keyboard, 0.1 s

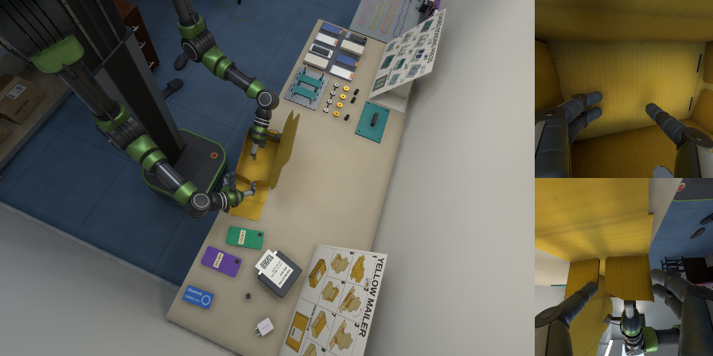R -24 982 362, 34 58 74, -92 6 38, 73, tips 0 -45 146, 12 44 147, -12 46 146. L 35 1011 513, -3 97 -23, -35 -22 -91, 59, tips 0 39 145, 12 -37 146, -12 -37 145. Base. Camera 1887, 7 93 36, 100 -8 0

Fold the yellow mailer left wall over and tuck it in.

R> x1 middle 0 -1 0
